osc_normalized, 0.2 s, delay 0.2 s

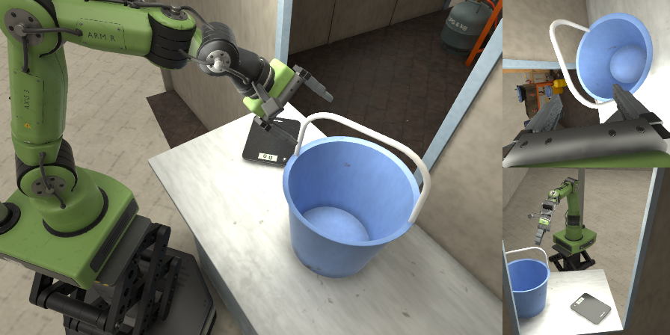R 227 -487 1146, 29 -66 -69, -61 43 -67, 94. Camera -286 -545 1608, 60 20 -77, 31 -95 0

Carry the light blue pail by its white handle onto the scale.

[-0.045, -0.170, 0.057, -0.077, -0.006, 0.075, -1.00]
